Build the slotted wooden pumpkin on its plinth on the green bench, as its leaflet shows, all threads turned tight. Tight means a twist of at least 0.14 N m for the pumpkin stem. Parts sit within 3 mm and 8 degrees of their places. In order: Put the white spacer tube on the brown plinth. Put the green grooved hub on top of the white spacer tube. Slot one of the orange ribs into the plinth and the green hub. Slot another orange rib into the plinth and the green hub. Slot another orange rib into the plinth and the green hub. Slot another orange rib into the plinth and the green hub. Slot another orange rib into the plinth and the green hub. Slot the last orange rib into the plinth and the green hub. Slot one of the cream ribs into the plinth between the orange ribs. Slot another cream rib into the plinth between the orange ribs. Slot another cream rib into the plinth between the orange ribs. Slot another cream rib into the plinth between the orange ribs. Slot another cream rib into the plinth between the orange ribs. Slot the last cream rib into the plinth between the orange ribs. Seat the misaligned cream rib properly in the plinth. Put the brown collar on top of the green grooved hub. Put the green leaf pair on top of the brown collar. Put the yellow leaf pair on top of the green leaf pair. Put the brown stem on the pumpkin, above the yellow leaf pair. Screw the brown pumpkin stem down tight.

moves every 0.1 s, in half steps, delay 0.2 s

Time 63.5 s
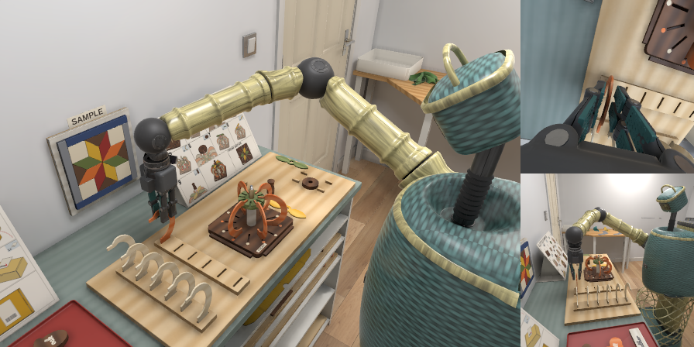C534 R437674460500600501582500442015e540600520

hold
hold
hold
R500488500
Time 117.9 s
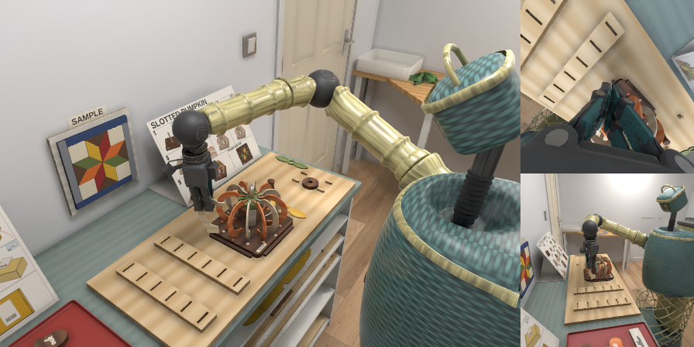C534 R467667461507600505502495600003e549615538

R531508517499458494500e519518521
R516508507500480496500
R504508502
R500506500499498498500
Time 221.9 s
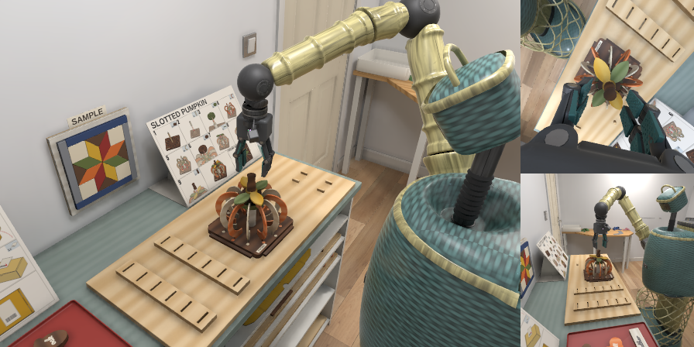C534 R499642474499600501405498533062e604557523

R551458464e540484486
R538484473e525490492
R517498485e510498497
R504500495e499500498
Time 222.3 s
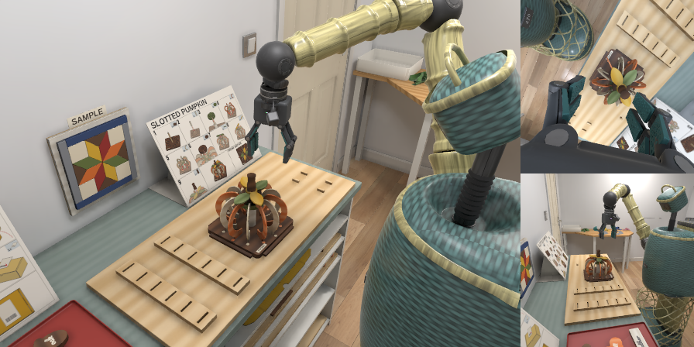C534 R509629466498600502405498533080e615552519

hold
hold
hold
hold
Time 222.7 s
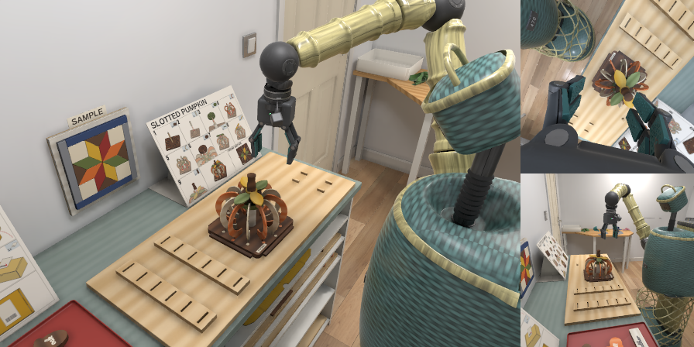C534 R511629465499600502405498533080e617552519

hold
hold
hold
hold
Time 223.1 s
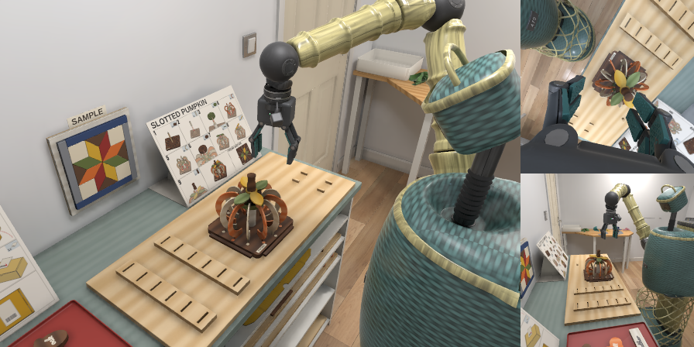C534 R511629465499600501405499533080e617552519

hold
hold
hold
hold
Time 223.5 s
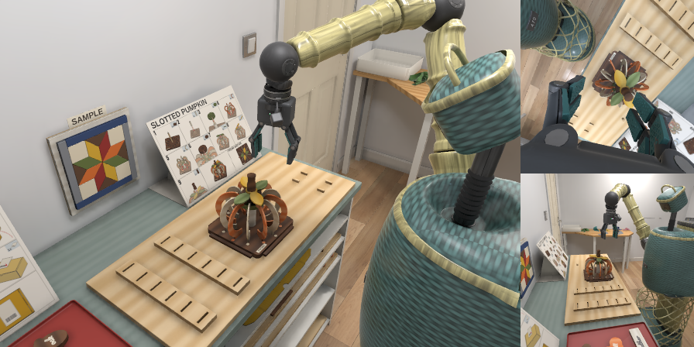C534 R511629465499600501405499533080e617552519

hold
hold
hold
hold
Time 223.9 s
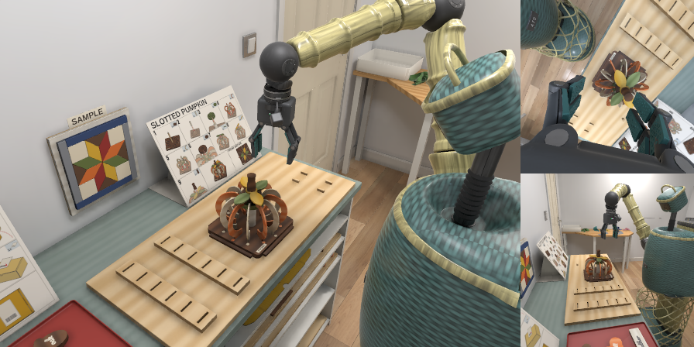C534 R511629465499600501405499533080e617552519

done
